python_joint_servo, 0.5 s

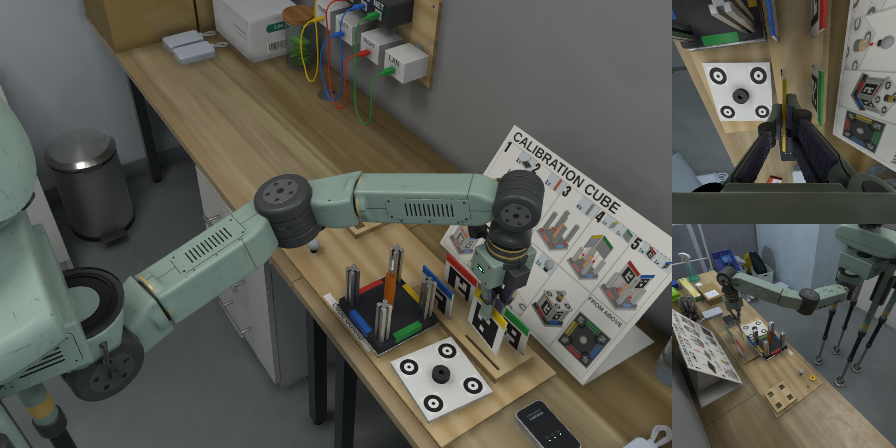R joints -14 101 80 61 85 104 -133, 834 -185 141, 0 0 -100, 100 -9 0, 3. Torso joints 552. Base. Camera 250 -649 985, 37 63 -68, 86 -50 1
arm.servo_j([-0.248, 1.764, 1.394, 1.065, 1.482, 1.813, -2.328])
arm.gripper.move(0.003)
torso.move(0.552)
base.move(0.000, 0.000, 0.000)

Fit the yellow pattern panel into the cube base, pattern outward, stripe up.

arm.servo_j([-0.294, 1.891, 1.378, 1.027, 1.387, 1.895, -1.646])
arm.gripper.move(0.000)
torso.move(0.550)
